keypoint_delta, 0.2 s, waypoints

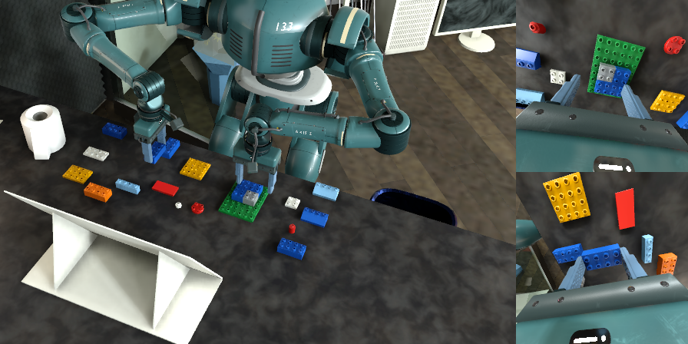R -228 1097 1187, 0 100 0, -37 0 -93, 62. L 42 1103 1079, -1 100 -2, -93 0 37, 75. Base. Camera 1169, 3 70 71, 100 -4 0

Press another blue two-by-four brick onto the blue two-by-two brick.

R552499480498500490504500508 L524497457501500500501500500 B500500500
